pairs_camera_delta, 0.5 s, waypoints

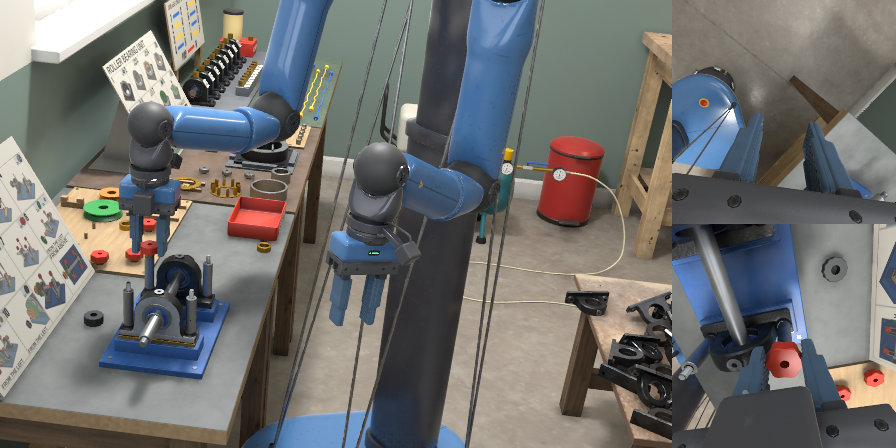R -326 38 1553, -9 91 41, -99 -13 6, 34. L 24 133 1303, -17 94 30, -89 -1 -46, 40. Base. Camera 832, 9 -91 -41

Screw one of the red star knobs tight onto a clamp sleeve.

R: position x=+1 y=-1 z=+0 rotation rx=-6.1 ry=+59.8 rz=+27.1 grip=-34 | L: position x=+0 y=+0 z=+0 | base forward=+0 left=+0 turn_left=+0.0
